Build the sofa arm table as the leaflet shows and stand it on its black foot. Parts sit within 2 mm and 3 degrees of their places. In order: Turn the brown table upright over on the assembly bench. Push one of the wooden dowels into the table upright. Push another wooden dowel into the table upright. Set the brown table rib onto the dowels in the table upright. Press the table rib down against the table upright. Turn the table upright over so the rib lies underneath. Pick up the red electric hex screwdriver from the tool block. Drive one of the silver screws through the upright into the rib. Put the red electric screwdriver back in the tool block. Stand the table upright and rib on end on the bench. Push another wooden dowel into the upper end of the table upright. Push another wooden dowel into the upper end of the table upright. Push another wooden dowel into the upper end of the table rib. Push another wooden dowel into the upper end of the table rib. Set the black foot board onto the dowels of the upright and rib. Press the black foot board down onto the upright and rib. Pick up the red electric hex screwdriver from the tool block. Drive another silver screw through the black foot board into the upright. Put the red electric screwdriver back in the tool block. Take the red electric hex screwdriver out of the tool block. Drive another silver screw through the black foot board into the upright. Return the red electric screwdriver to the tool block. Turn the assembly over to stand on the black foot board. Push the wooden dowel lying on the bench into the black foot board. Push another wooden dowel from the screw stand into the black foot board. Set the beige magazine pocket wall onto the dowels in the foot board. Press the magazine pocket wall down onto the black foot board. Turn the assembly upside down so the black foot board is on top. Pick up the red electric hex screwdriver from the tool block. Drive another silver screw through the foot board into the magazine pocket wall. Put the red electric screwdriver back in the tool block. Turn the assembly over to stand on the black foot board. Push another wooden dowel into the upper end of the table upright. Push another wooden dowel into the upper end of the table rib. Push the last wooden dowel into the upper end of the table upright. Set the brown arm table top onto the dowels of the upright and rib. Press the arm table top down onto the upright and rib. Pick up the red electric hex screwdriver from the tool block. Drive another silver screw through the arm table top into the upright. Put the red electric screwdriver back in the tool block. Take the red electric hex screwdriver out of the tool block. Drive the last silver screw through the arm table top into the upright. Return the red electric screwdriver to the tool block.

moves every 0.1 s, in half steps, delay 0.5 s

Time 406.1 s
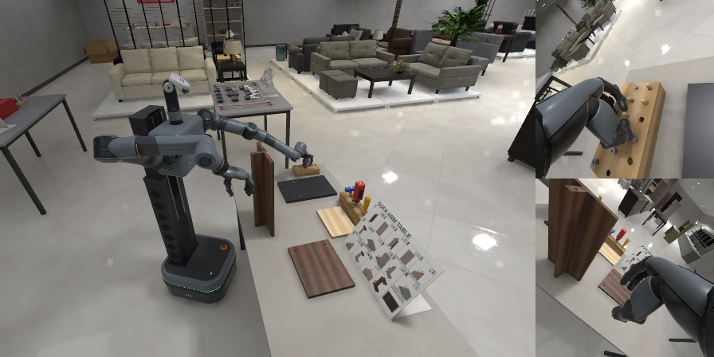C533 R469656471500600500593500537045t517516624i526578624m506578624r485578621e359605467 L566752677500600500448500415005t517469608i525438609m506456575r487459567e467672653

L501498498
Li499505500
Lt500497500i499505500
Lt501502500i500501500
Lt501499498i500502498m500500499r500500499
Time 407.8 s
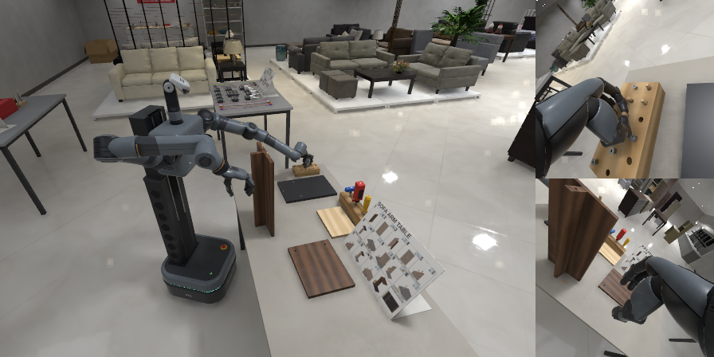C533 R469656471500600500593500537045t517516624i526578624m506578624r485578621e359605467 L566752676500600500448500415000t517464607i525445609m506456568r487459560e467672653

L500494500
hold
hold
L500494500
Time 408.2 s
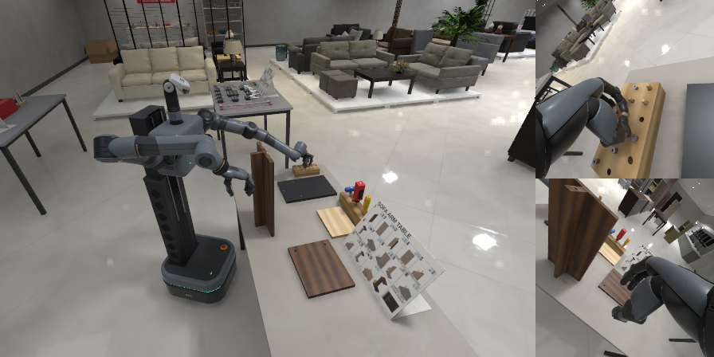C533 R469656471500600500593500537045t517516624i526578624m506578624r485578621e359605467 L566751676500600500448500415000t517464607i525445609m506456565r487458558e467671655

L500486500
L500480500
L499476502
L500470500
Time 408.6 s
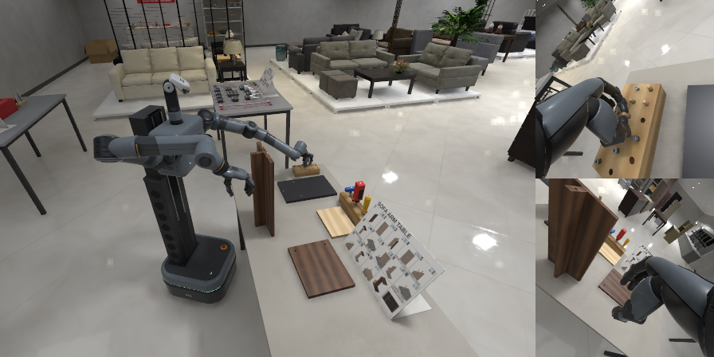C533 R469656471500600500593500537045t517516624i526578624m506578624r485578621e359605467 L566750676500600500448500415000t516464607i525445609m506456565r487458558e467671656

L500458500
L500430500
L498404501e493442546
L498392499
